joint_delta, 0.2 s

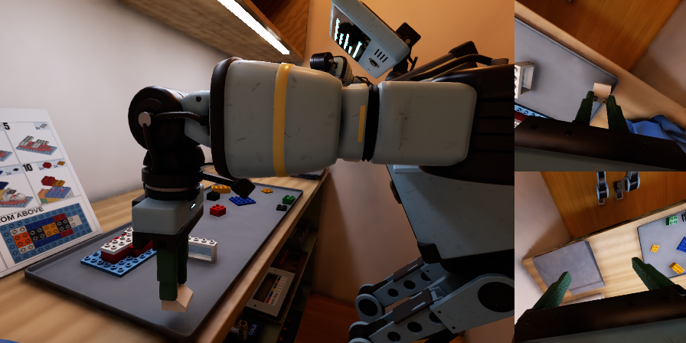R joints 152 46 -90 113 -59 102 -110, 401 -201 1126, -1 0 -100, 0 100 0, 110. L joints 107 100 -82 91 91 -87 15, 340 663 903, 0 1 -100, -40 92 1, 24. Torso joints 385. Camera 115 890 1125, 43 -87 -22, -89 -46 6

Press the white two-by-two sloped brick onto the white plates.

L510456545470493446364490
